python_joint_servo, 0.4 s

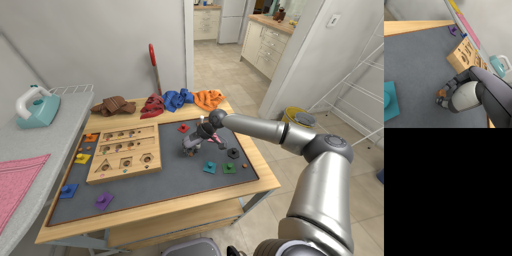R joints 96 57 77 105 -59 -54 -55, 451 -84 892, 1 3 -100, 0 100 3, 5, tips 12 26 104, 13 51 105, 5 37 58, -8 35 51. Torso joints 728. Base. Head -12 47. Camera 129 -19 1401, 67 -15 -73, -21 -98 0
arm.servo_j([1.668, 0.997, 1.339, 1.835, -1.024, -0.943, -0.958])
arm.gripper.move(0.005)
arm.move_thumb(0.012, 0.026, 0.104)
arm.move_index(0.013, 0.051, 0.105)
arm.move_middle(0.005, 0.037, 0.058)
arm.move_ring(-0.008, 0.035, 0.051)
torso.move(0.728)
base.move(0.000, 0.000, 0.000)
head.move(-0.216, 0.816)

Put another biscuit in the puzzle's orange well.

arm.servo_j([1.754, 0.752, 1.339, 1.816, -1.217, -0.763, -0.725])
arm.gripper.move(0.000)
arm.move_thumb(0.014, 0.032, 0.103)
arm.move_index(0.014, 0.046, 0.104)
arm.move_middle(0.005, 0.036, 0.058)
